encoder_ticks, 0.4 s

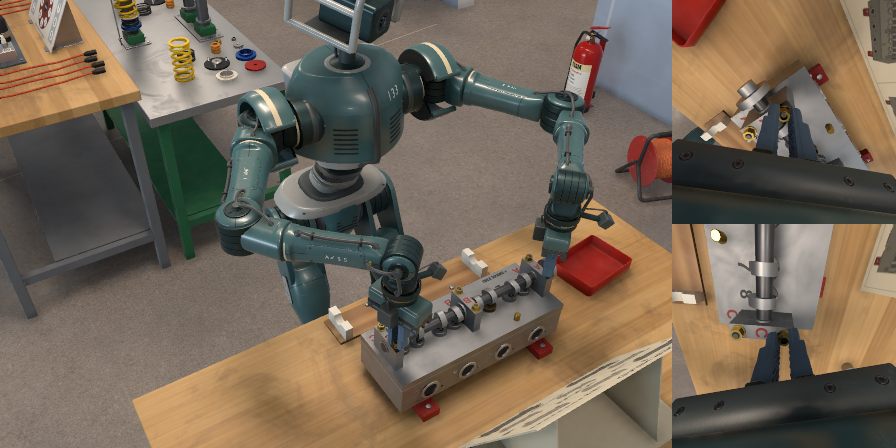R joints 89 35 -86 79 89 -93 -64, 545 -197 181, 0 0 -100, 95 31 0, 12. L joints 89 33 -86 79 89 -93 88, 543 179 182, 0 0 -100, 66 -75 0, 12. Torso joints 421. Base. Camera 1218 -696 1162, -67 37 -64, 50 87 -2
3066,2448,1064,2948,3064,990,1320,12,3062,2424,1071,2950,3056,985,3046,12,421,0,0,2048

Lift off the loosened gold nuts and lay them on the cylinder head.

3073,2449,1059,2946,3069,989,820,0,3066,2423,1071,2948,3063,982,3607,0,420,0,0,2048
